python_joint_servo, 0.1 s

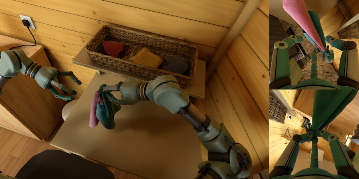R joints 80 42 -58 119 120 -68 -77, 448 -8 389, 12 84 -54, -99 14 0, 4, tips 0 -6 148, 9 7 147, -10 8 148. L joints 46 50 -22 113 139 -94 -103, 448 158 318, 8 -86 -51, 99 3 11, 70, tips 0 43 147, 37 -21 147, -38 -21 146. Torso joints 348. Base. Camera 118 -174 874, 60 13 -79, 29 -95 7
right.servo_j([1.391, 0.732, -1.015, 2.081, 2.089, -1.189, -1.348])
right.gripper.move(0.004)
right.move_thumb(0.000, -0.006, 0.148)
right.move_index(0.009, 0.007, 0.147)
right.move_middle(-0.010, 0.008, 0.148)
left.servo_j([0.795, 0.868, -0.386, 1.975, 2.420, -1.646, -1.805])
left.gripper.move(0.070)
left.move_thumb(0.000, 0.043, 0.147)
left.move_index(0.037, -0.021, 0.147)
left.move_middle(-0.038, -0.021, 0.146)
torso.move(0.348)
base.move(0.000, 0.000, 0.000)

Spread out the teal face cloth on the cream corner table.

right.gripper.move(0.051)
right.move_thumb(0.000, 0.031, 0.118)
right.move_index(-0.030, -0.018, 0.105)
right.move_middle(0.030, -0.018, 0.105)
left.move_index(0.037, -0.022, 0.147)
left.move_middle(-0.038, -0.022, 0.146)
